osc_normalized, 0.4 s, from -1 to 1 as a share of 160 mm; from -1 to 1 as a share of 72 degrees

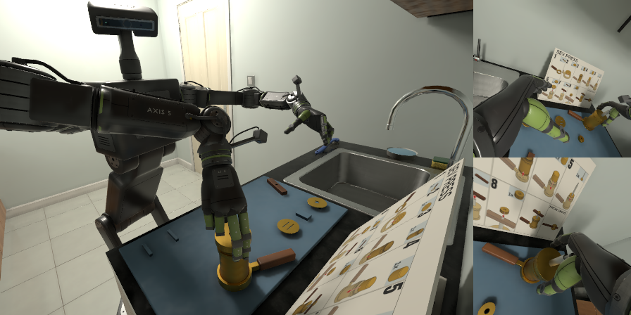R 553 -205 120, -1 0 -100, 73 -68 0, 86, tips 15 -3 124, 24 97 125, 7 97 125, -10 41 62, -22 40 56. L 582 169 235, -7 -90 -43, -100 7 0, 96, tips 15 12 123, 21 -106 124, 4 -106 125, -13 -107 122, -28 -104 102. Base. Camera 743 -488 420, -49 79 -37, 85 52 -3

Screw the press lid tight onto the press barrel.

[0.006, -0.005, 0.006, 0.000, 0.000, 0.590, -0.78, 0.000, 0.000, 0.000, 0.000, 0.000, 0.000, 0.000, 0.000, 0.000, 0.000, 0.000, 0.010, 0.005, 0.002, 0.012, 0.001, -0.002, 0.000, 0.000, 0.000, 0.000, -1.00, 0.000, 0.000, 0.000, 0.000, 0.000, 0.000, 0.000, 0.000, 0.000, 0.000, 0.000, 0.000, 0.000, 0.000, 0.000, 0.000, 0.000, 0.000]
